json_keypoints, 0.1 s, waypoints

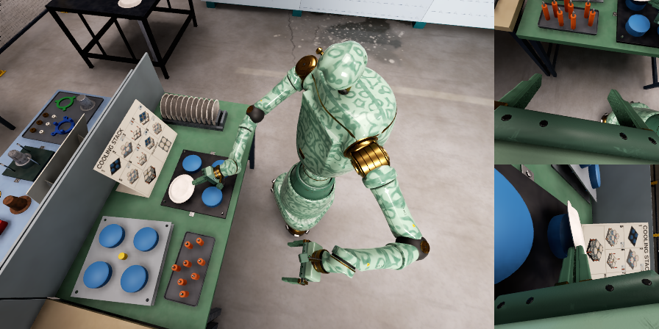R 695 -49 67, 94 -4 -34, 34 -2 94, 1. L 420 446 240, 58 -27 -76, -53 -84 -11, 110. Base. Camera 574 502 1127, -13 -47 -87, -95 30 -2
{"right": {"points": [582.0, -43.8, 108.0, 691.1, -48.9, 57.3, 698.3, -49.3, 77.4]}, "left": {"points": [350.0, 478.6, 331.3, 385.2, 391.3, 232.5, 454.8, 500.3, 246.6]}, "base": [0.0, 0.0, 0.000]}

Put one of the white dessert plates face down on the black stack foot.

{"right": {"points": [581.9, -43.5, 108.2, 691.1, -48.3, 57.6, 697.9, -48.8, 76.4]}, "left": {"points": [350.5, 477.8, 331.5, 385.7, 390.6, 232.6, 454.6, 500.0, 246.1]}, "base": [-0.1, -0.4, 0.000]}
